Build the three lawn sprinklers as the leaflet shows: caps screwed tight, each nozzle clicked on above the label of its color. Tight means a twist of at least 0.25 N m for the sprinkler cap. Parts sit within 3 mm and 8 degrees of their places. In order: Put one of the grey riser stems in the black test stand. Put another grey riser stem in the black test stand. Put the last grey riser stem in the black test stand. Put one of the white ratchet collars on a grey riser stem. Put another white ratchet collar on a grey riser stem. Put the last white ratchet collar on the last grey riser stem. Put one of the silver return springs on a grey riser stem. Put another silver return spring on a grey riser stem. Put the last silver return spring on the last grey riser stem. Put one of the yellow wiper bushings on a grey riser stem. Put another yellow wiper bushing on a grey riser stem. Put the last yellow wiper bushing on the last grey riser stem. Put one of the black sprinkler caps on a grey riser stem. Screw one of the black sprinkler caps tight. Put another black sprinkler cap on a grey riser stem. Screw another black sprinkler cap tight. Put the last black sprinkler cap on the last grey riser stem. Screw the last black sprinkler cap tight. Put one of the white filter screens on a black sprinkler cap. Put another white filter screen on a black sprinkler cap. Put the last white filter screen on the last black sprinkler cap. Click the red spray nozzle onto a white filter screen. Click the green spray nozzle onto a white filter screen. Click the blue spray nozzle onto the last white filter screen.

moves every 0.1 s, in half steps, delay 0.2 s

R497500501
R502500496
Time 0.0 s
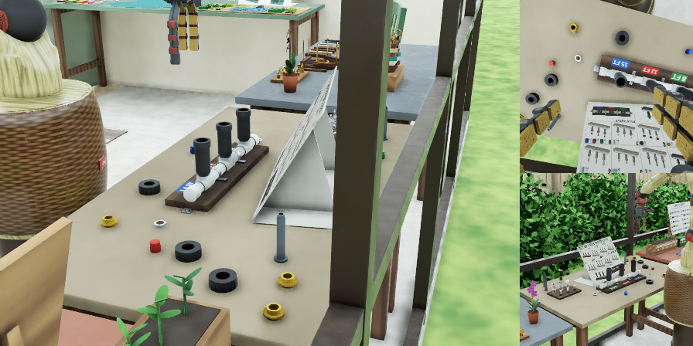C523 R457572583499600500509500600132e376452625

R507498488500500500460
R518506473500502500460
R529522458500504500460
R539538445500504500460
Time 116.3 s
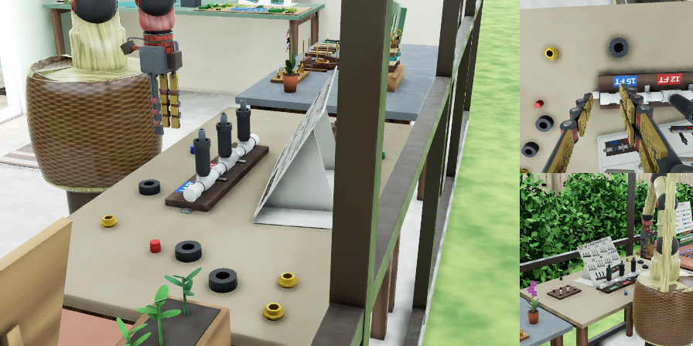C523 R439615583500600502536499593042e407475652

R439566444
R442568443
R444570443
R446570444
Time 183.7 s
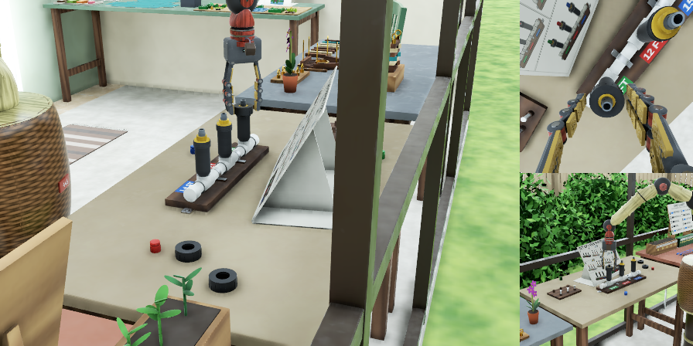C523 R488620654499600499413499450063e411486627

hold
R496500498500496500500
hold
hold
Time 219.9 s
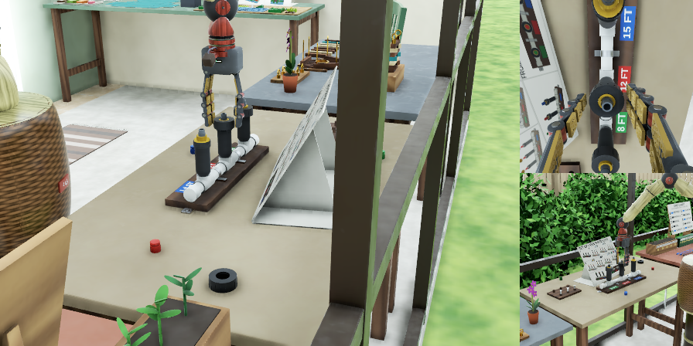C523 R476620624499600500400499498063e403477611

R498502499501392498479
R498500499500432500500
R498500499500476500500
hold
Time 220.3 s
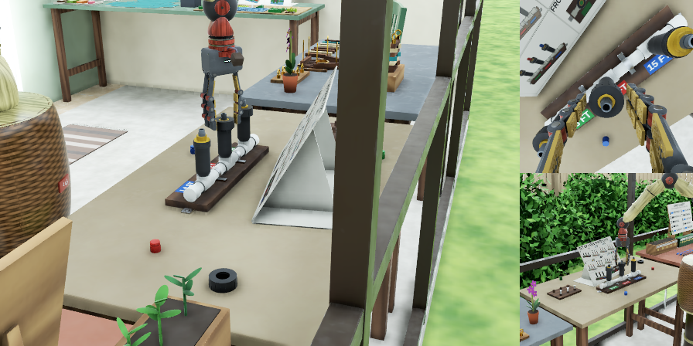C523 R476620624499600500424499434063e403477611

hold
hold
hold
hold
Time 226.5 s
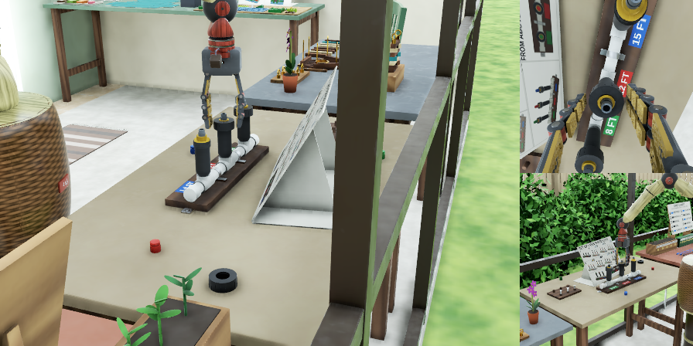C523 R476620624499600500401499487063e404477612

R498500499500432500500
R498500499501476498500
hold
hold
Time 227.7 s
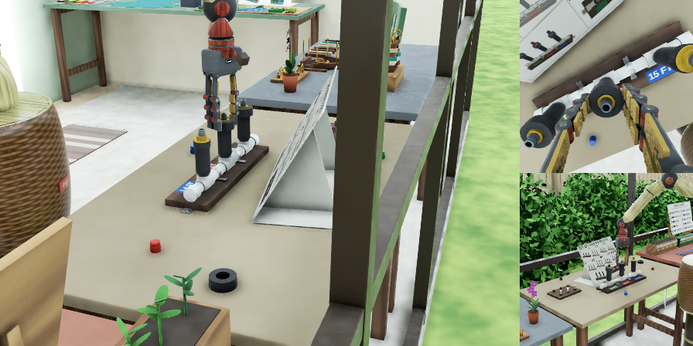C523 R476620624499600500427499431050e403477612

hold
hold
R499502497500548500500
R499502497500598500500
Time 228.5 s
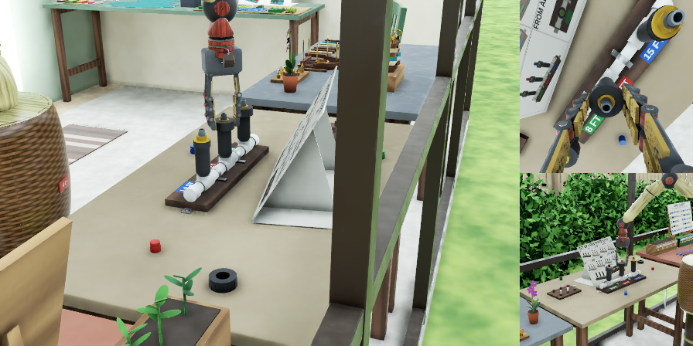C523 R476620624499600499400499492049e404477612

R499502497500620500500
R499502497500618500500
R499502497500618500500
R499502497501620498500
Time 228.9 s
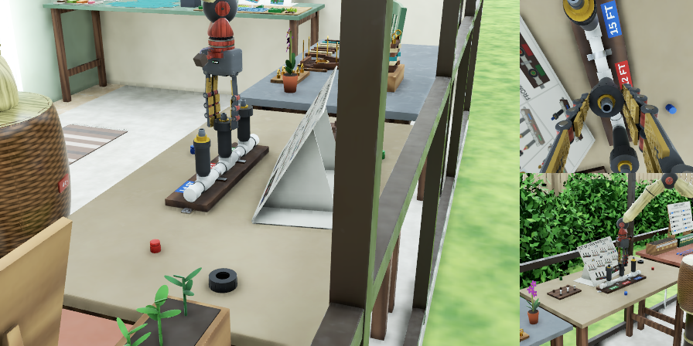C523 R476621624499600499430500572049e404477612

R499502497501620498500
R499502497501618498500
R499502497501618498500
R499502497501618498500
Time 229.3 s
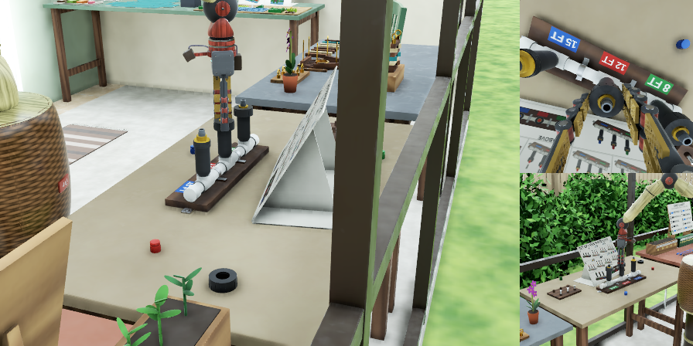C523 R476621624499600499511501599049e404477612

R499502497501618498500
R497502497500620500500
R497502497500620500500
R499502497500618500500
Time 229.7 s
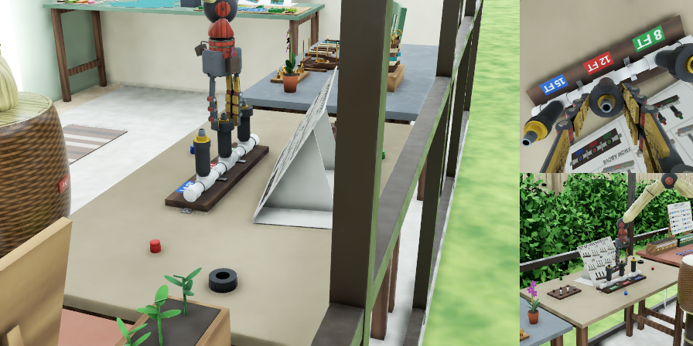C523 R476621624499600500584501555049e404477612

R497502497500618500500
R497502497500614500500
R497502497500596500500
R499502497500574500500
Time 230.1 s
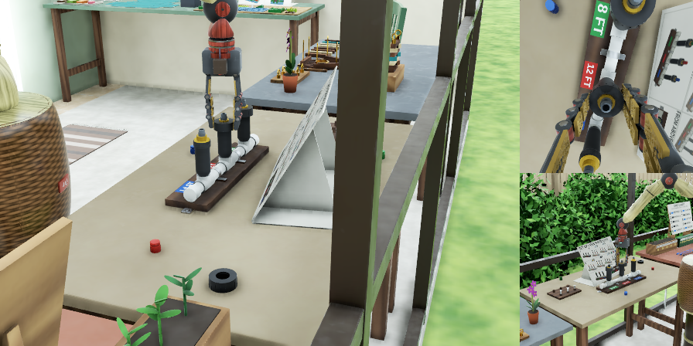C523 R476621624499600500592501460049e404477612

R499502497500556500500
R499502497500540500500
R497502497500524500500
R497502497500512500500
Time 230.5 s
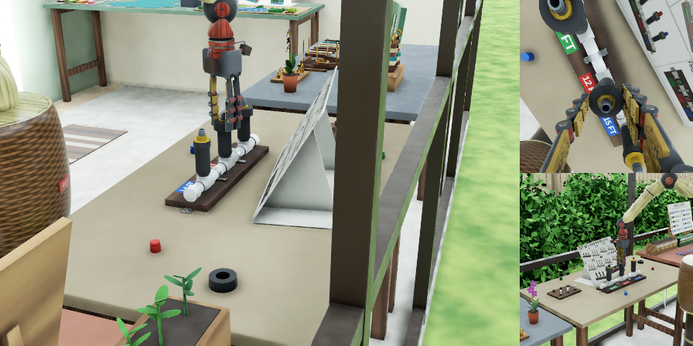C523 R476621624499600500569500428049e404477612

hold
hold
R497502497500504500515
hold
hold
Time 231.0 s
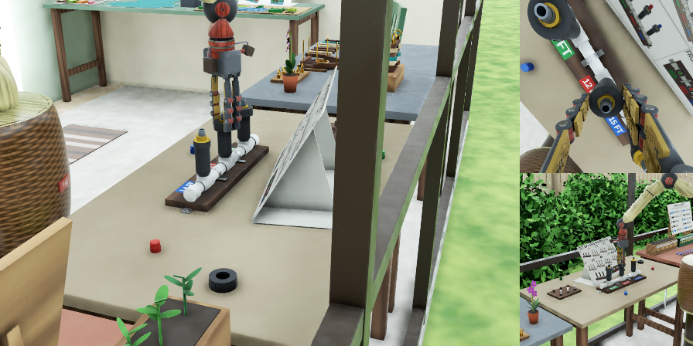C523 R476621624499600500565500424049e404477612

hold
hold
hold
hold
hold
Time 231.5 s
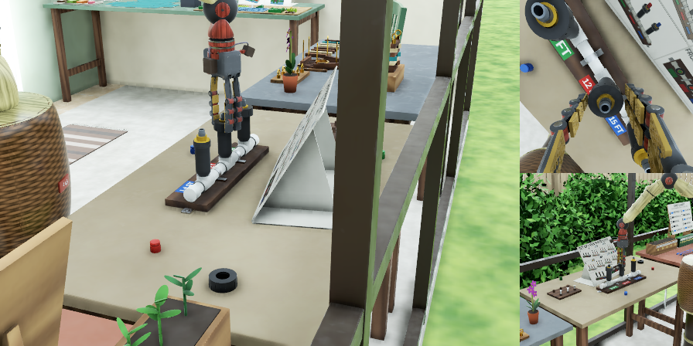C523 R476621624499600500564500423065e404477611

R498496499
R498484499
R496468498
R496448498
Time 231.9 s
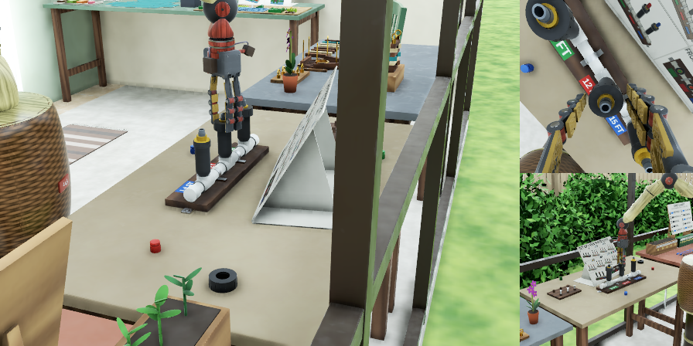C523 R476620624499600500563500423064e403477611

R499432493500498500503
R500426465500490500500
R500434435500480500500
R501460407500472500500
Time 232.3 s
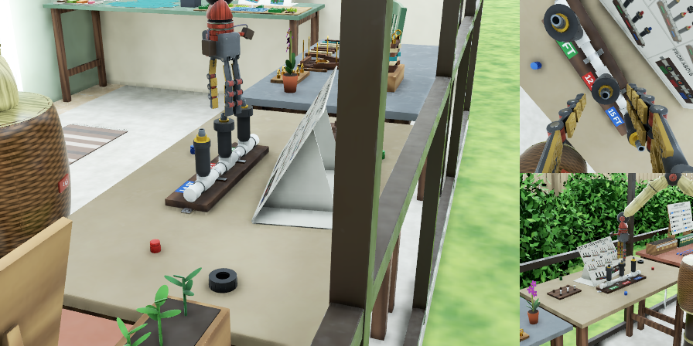C523 R476606621500600500566500425064e396470609

R502488394499466502500
R501510390499462502500
R501516390498460499500
R500524389498458499500
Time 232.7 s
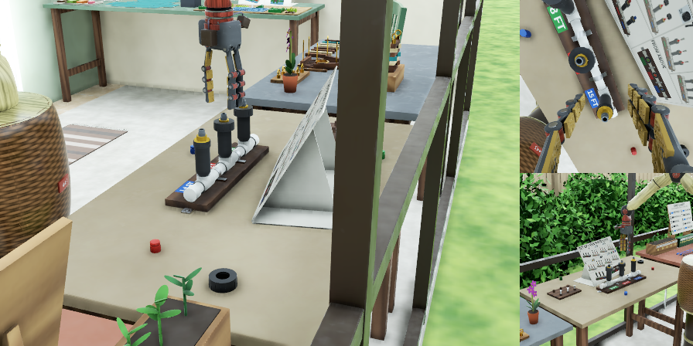C523 R477602600499600500582501443067e394468600

R501530392498454499500
R503534392497452501500
R502534394497450501500
R502538394498448499500
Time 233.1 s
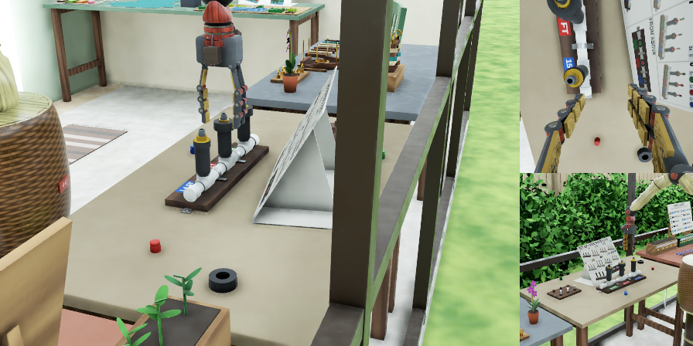C523 R477607577499600501596501473067e398471590

R499540395498448499500
R501540396498448499500
R503542397498448499500
R502544399496448498500
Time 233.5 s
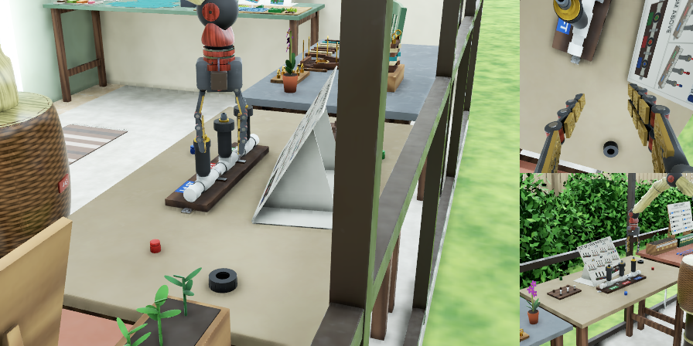C523 R478615554499600501599501512067e403478579

R502546399496446498500
R502546399498448499500
R502546399498450499500
R501548400499452497500
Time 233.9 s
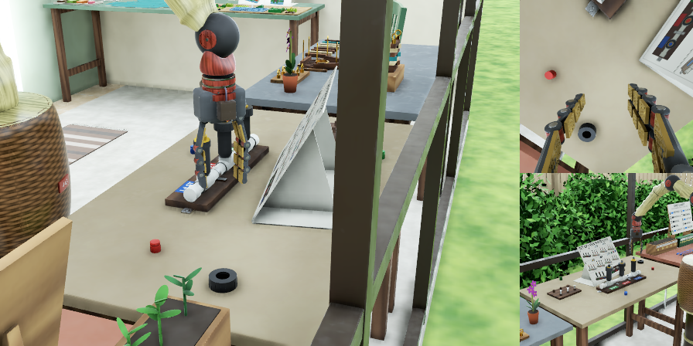C523 R478626529498600501585501553067e408486566

R500550402499454497500
R502552403498456499500
R503550406496458498500
R501546420496462498500
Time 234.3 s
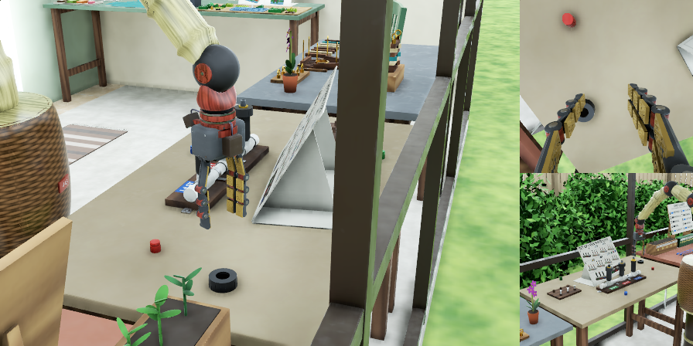C523 R479635511499600502565500576067e412498553

R501538437498464499500
R501530457498468499500
R500522474496474498500
R500512489496486498500
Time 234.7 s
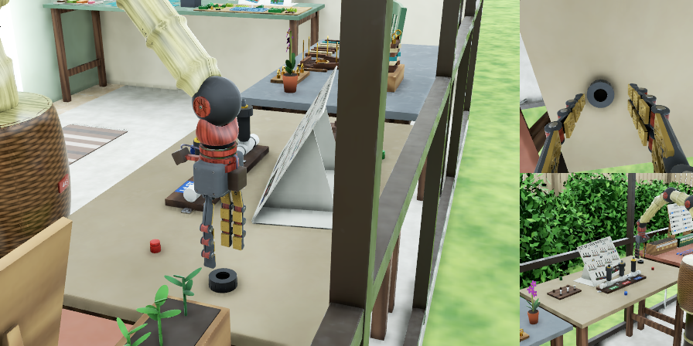C523 R479644495499600501540499592067e414508544

hold
hold
hold
hold
hold
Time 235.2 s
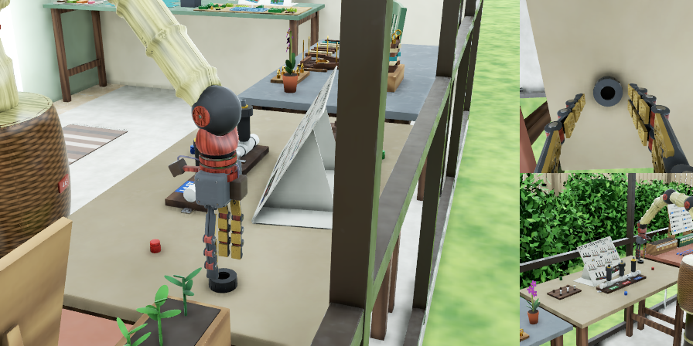C523 R479645495499600500536500593067e415510543

R498498504
R498498506
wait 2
R498500504
hold
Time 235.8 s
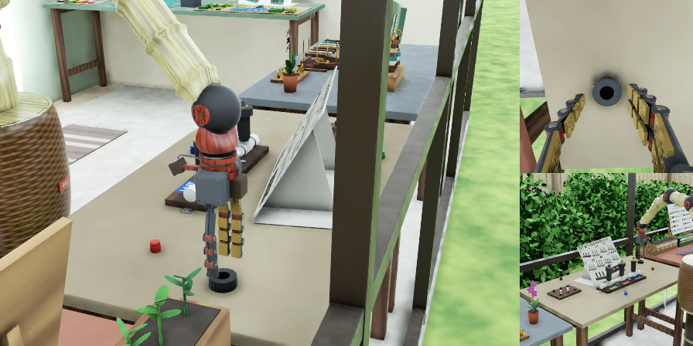C523 R479645495499600500536500593067e415509544

R498504504
R499514502
R497524501
R497528501
R499526502
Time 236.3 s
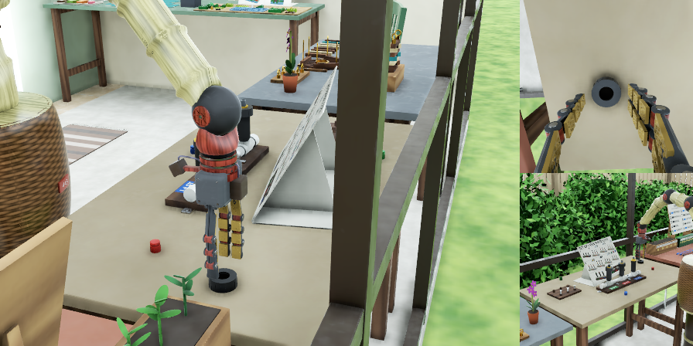C523 R480647495499600500536500593067e415511543

R499524502
R499520502
R499516502
hold
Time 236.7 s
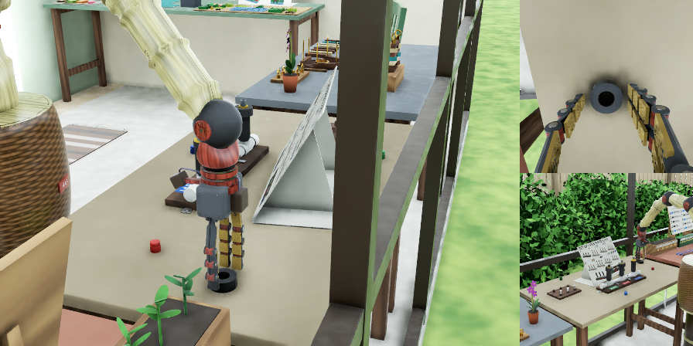C523 R480652495499600500536500593067e417515542

R497504503
R497500501500498500475
hold
R499500502
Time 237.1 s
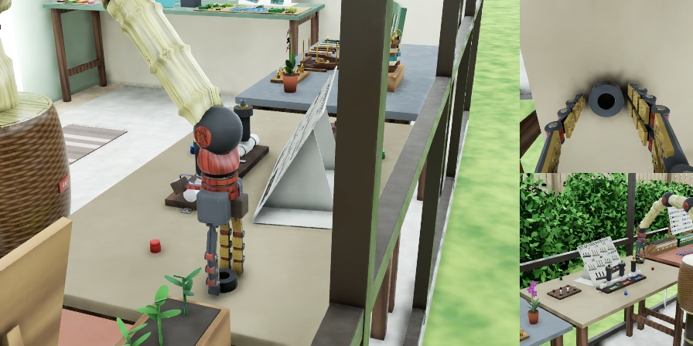C523 R480654495499600500536500593067e417516542

hold
hold
hold
hold
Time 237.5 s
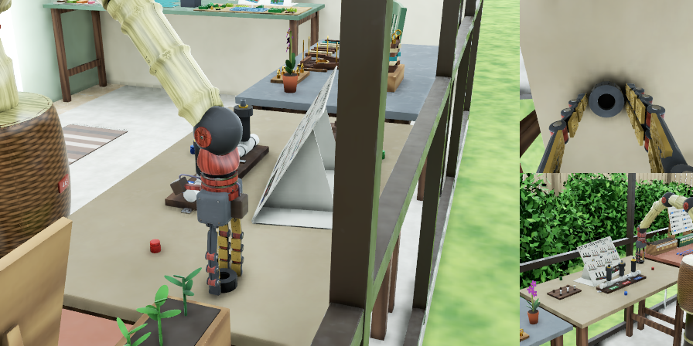C523 R480654495499600500536500593052e417516542

hold
hold
R497500501500500500490
hold
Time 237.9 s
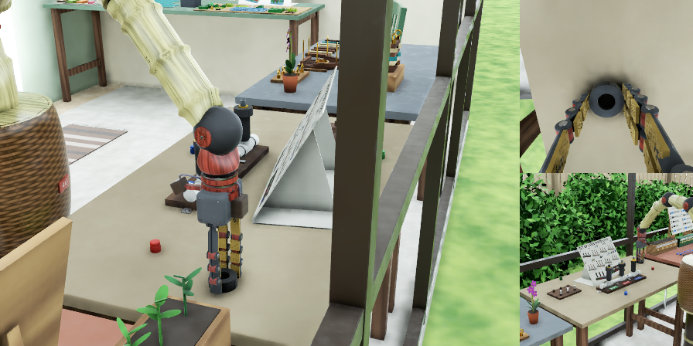C523 R480654495499600500536500593050e417516542

hold
hold
hold
hold
R499488508
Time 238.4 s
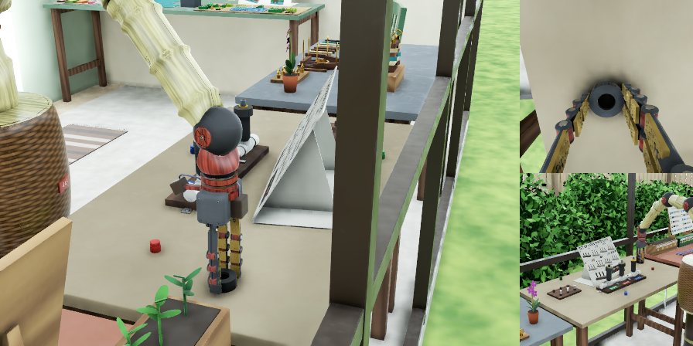C523 R479654495499600500536500593050e417516542

R497474518
R493462536500496500500
R490458554500492500500
R486450572500488500500
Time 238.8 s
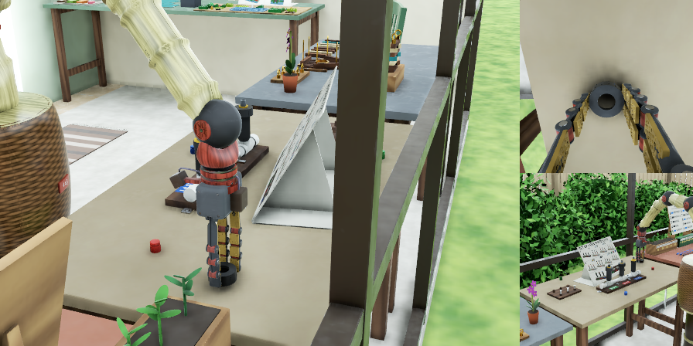C523 R479650499499600500534500594050e416511545

R485444587500486500500
R484444593502484501500
R484446593502484501500
R484448593502482501500
